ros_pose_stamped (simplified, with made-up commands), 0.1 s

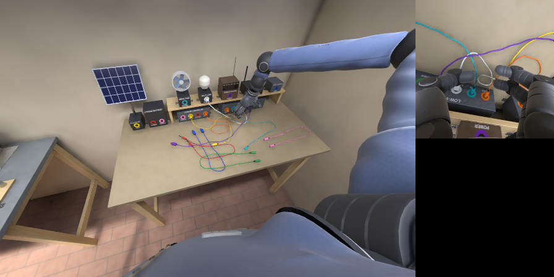R 788 -446 951, 18 6 -98, -29 96 0, 36, tips 0 -30 159, 15 28 160, -15 28 160. Base. Head -15 49. Camera 132 -28 1562, 63 -16 -76, -26 -97 0
pose: {position: {x: 0.7875, y: -0.4458, z: 0.9513}, orientation: {x: -0.145, y: 0.985, z: 0.016, w: 0.095}}
gripper: {position: 0.0355}
thumb: {thumb_x: 0.0000, thumb_y: -0.0296, thumb_z: 0.1586}
index: {index_x: 0.0152, index_y: 0.0284, index_z: 0.1601}
middle: {middle_x: -0.0152, middle_y: 0.0285, middle_z: 0.1596}
base: {forward: 0.0000, left: 0.0000, turn_left: 0.000}
head: {pan: -0.260, tilt: 0.856}

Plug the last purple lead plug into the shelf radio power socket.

pose: {position: {x: 0.7794, y: -0.3838, z: 0.9515}, orientation: {x: -0.196, y: 0.976, z: 0.027, w: 0.091}}
gripper: {position: 0.0353}
thumb: {thumb_x: 0.0000, thumb_y: -0.0295, thumb_z: 0.1587}
index: {index_x: 0.0152, index_y: 0.0286, index_z: 0.1597}
middle: {middle_x: -0.0152, middle_y: 0.0283, middle_z: 0.1597}
